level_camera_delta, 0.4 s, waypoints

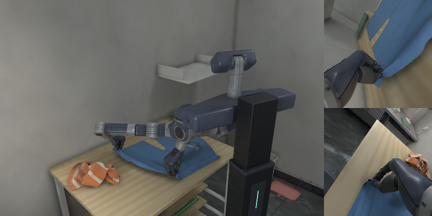R 40 897 1194, 1 100 2, -78 3 -62, 0, tips 16 38 125, 22 51 126, 9 52 125, -13 47 122, -27 49 109. L -290 883 1449, -12 96 26, -78 7 -62, 0, tips 14 -40 125, 22 -52 126, 3 -49 126, -12 -47 122, -27 -49 109. Base. Camera 1735, -1 39 92, 100 3 0

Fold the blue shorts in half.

R515475511498500502500t506542476i496475487m496487493r500500500l500500500 L524457519500500501500t507458475i496527486m502512494r500500500l500500500
